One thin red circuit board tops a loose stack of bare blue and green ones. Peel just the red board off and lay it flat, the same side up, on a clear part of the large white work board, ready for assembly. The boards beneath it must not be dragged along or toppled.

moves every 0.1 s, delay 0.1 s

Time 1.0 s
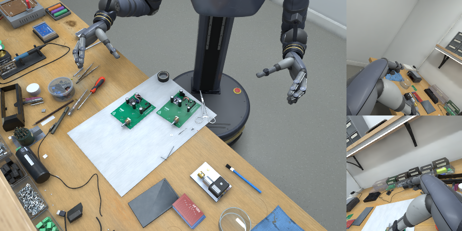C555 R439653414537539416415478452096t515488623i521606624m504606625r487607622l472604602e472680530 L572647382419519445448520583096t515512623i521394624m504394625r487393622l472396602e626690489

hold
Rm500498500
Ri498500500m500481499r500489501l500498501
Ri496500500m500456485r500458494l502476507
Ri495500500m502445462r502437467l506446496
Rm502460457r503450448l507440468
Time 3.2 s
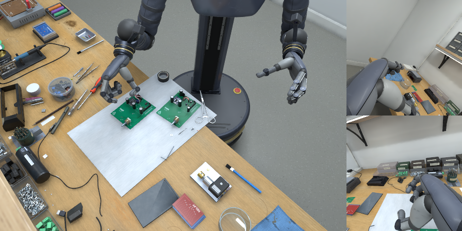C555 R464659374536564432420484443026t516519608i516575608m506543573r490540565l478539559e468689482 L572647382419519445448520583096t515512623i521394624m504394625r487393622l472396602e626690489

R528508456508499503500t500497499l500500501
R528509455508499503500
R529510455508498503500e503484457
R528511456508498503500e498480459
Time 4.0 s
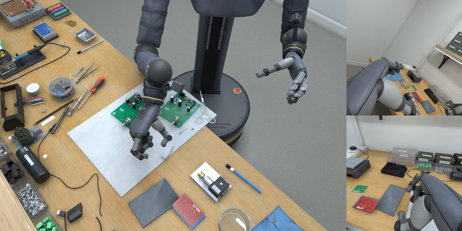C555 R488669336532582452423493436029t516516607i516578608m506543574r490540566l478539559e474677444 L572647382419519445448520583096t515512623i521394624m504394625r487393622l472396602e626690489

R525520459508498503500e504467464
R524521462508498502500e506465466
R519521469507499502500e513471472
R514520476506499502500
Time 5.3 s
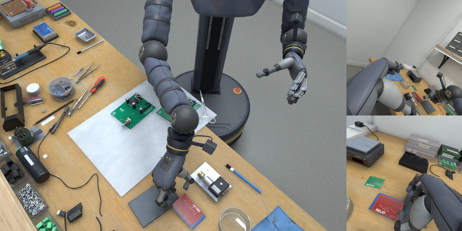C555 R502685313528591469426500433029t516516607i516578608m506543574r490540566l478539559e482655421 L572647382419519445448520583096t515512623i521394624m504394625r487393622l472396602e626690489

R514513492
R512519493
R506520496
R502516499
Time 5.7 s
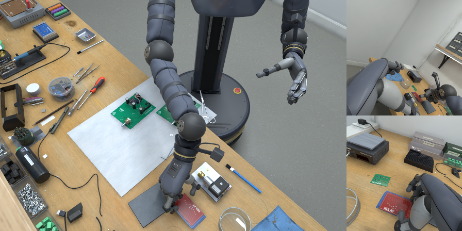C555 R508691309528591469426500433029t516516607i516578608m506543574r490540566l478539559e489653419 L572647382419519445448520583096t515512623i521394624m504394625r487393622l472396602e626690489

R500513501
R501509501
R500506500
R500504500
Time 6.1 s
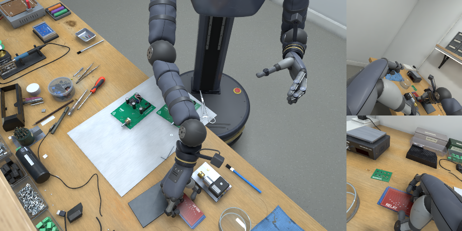C555 R508696309528591469426500433029t516516607i516578608m506543574r490540566l478539559e490654419 L572647382419519445448520583096t515512623i521394624m504394625r487393622l472396602e626690489

hold
hold
hold
Rt501505500i501495500
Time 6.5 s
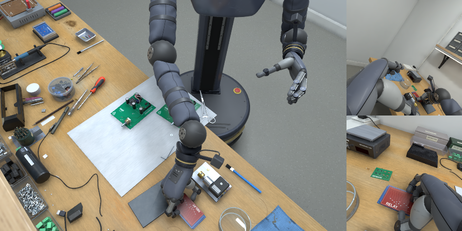C555 R508697309528591469426500433029t516516607i516578608m506543574r490540566l478539559e490654419 L572647382419519445448520583096t515512623i521394624m504394625r487393622l472396602e626690489

hold
Rt500503500i500498500
Rt500502499i500497499r500500499
Rt500504499i500495498m500500497r500500497l501500497
hold
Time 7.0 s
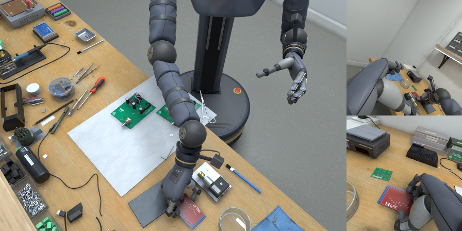C555 R508697309528591469426500433028t516517607i516577608m506543574r490540566l478539559e490654419 L572647382419519445448520583096t515512623i521394624m504394625r487393622l472396602e626690489

R500498500m500500497r500500497
R500495500t500505499m500500497r500500497l500500498
R500490500
R501484499m500500497r500500497l500501498
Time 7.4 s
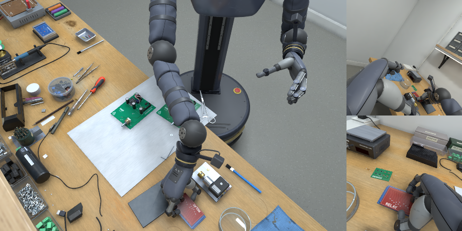C555 R508695309528591469426500433028t516517607i516576608m506544569r490540562l479539556e489654419 L572647382419519445448520583096t515512623i521394624m504394625r487393622l472396602e626690489

R501485499
R500492500501500499500m500500497r500501498l500501498
hold
R500500500500500500500
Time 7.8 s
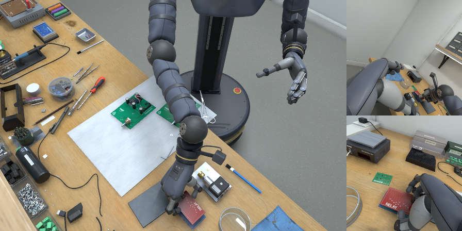C555 R508691309529591469426501433028t516517607i516576608m506544567r490540559l479540554e489653419 L572647382419519445448520583096t515512623i521394624m504394625r487393622l472396602e626690489

Rm500501499r499501499l500501499
hold
hold
R495489504
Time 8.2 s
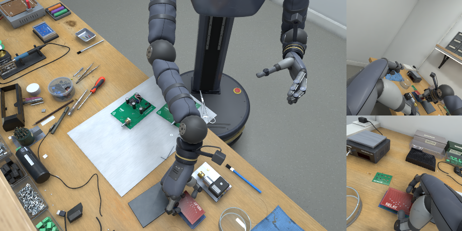C555 R508691309529591469426500433028t516517607i516576608m506544565r490541558l478541552e489653419 L572647382419519445448520583096t515512623i521394624m504394625r487393622l472396602e626690489

R488478510
R478474517499500499500e472512510
R471476524e465515515
R465481529e462516520
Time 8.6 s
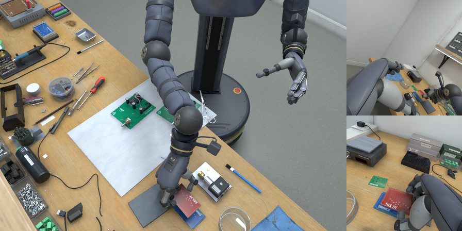C555 R502682315529590468426500433028t516517607i516576608m506545565r490541558l478541552e479657423 L572647382419519445448520583096t515512623i521394624m504394625r487393622l472396602e627691489

R462487532499499499500
R460494534
R459501534
R460508533500499499500
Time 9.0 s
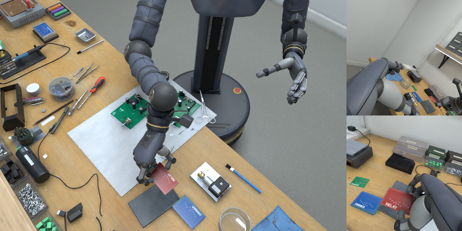C555 R488677327530590467426500432028t516517607i516576608m506545565r490541558l478541552e467663431 L572647382419519445448520583096t515512623i521394624m504394625r487393622l472396602e627690489

R461514532
R464520529499499500500
R469525525t499505498r500501499
R477527520500500499500
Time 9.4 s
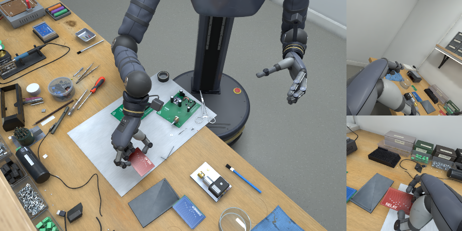C555 R470684342531589467427499431028t516517607i516576608m506545565r490541558l478541552e451671450 L572647382419519445448520583096t515512623i521394624m504394625r487393622l472396602e627690489

R484527514500500499500e488506523
R490523508e492504516
R494519504
R498514502
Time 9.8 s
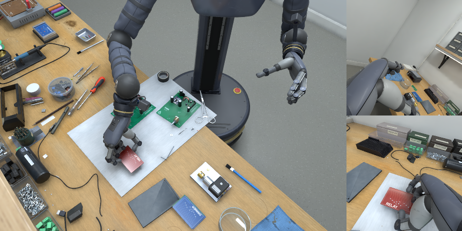C555 R463694347532589466427500431028t516518607i516577608m506545565r490542557l478541552e448672457 L572647382419519445448520583096t515512623i521394624m504394625r487393622l472396602e626691489

R500510501500500500500
hold
hold
hold
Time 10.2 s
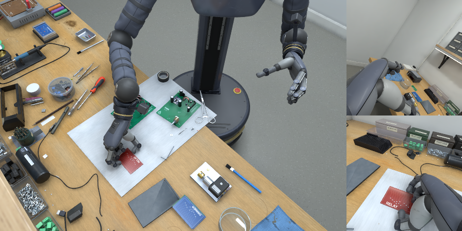C555 R463698348532589466427500431028t516518607i516578608m506545565r490542557l478541552e448673458 L572647382419519445448520583096t515512623i521394624m504394625r487393622l472396602e626691489

R500500500t499502499i501495499
R500498500t500501500i501498500
R500495500t500499500i500501501
R500491500t500498501i499502504
R500486500t500496502i499504506
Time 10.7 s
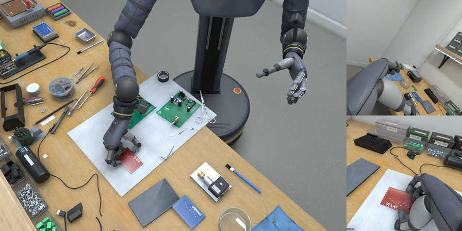C555 R463696348532589466427500431029t516518607i516579610m506545565r490542557l478541552e448673458 L572647382419519445448520583096t515512623i521394624m504394625r487393622l472396602e626691489

R499482500t499492509i499509514m500499504r500500502l500498502
R498475501t500489515i500508513m500500506r500497504l500499504
R496469503t499490514m500499507r500498506
R493464506t500494508i500503503m500500505l500500503
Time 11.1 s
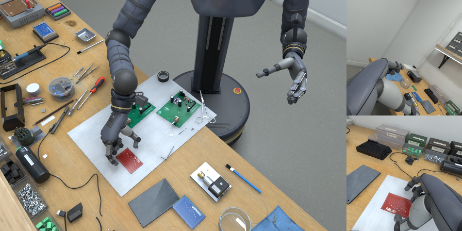C555 R462685348532589466427500431046t516506622i515589625m506544571r490540561l478540556e446670456 L572647382419519445448520583096t515512623i521394624m504394625r487393622l472396602e626691489

R490463508i500502501r500501503
R488466509t502499501m500500502r500500502l501500502e485486499
R487471510t501499500r500500502
R487478509t499499500r500500502
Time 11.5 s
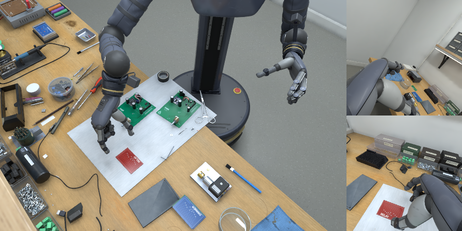C555 R457671352532589466427500431049t517503625i515591626m506543574r490540565l478540558e440665456 L572647382419519445448520583096t515512623i521394624m504394625r487393622l472396602e626690489

R489483508l500499501
R494491505
hold
R500500500l501500501
